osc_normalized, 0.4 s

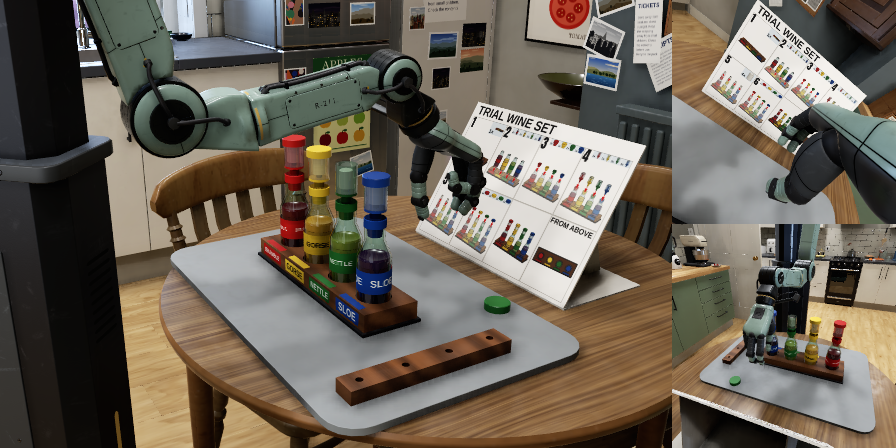R 452 -427 162, 0 1 -100, 68 -73 -1, 57, tips 19 18 148, 31 94 150, 8 94 150, -13 48 79. Base. Camera -754 -533 576, 91 22 -35, 23 -97 0

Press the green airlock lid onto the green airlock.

[-0.249, -0.438, -0.343, 0.004, 0.003, 0.130, 0.01, 0.000, 0.000, 0.000, 0.000, 0.000, 0.000, 0.000, 0.000, 0.000, 0.000, 0.000, 0.000, 0.000, 0.000, 0.000]
